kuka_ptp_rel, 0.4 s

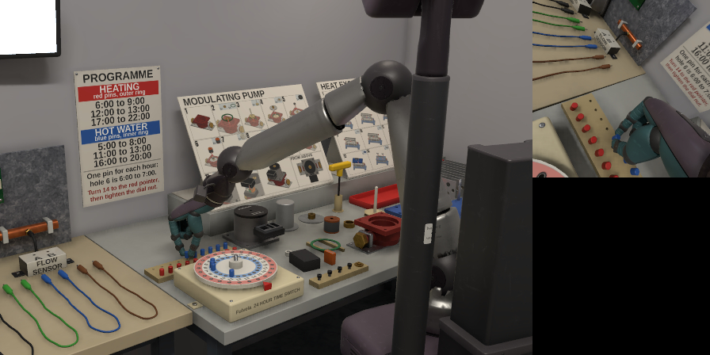R joints -30 24 17 97 -14 23 8, 451 393 32, 0 -1 -100, 70 72 0, 0, tips 15 36 124, 16 56 126, 7 44 71, -10 41 63, -21 39 56. Torso joints 534. Base. Camera -823 703 585, 89 -35 -28, -36 -93 1

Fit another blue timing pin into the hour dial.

PTP_REL {A1 -11.48, A2 -6.37, A3 -9.53, A4 -2.45, A5 -6.68, A6 10.06, A7 20.09}
SET_middle({middle_x 0.0, middle_y 0.1, middle_z -2.8})
SET_ring({ring_x 0.1, ring_y 0.0, ring_z -3.6})
SET_little({little_x -0.4, little_y 0.3, little_z -2.4})
